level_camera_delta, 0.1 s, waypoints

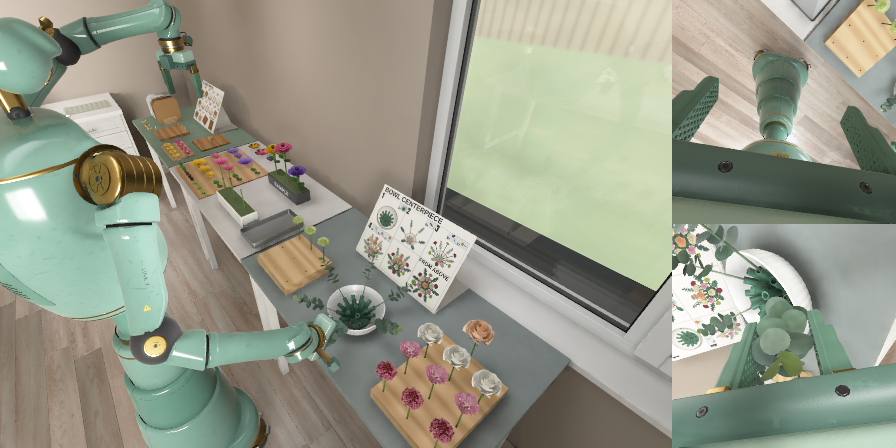R -30 842 597, 41 69 60, -49 72 -49, 42. L -491 322 1136, 0 100 0, 90 0 -44, 110. Base. Camera 1816, -2 61 79, 100 3 0

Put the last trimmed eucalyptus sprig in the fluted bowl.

R508518519500500500490 L500500500500500500500 B500499500
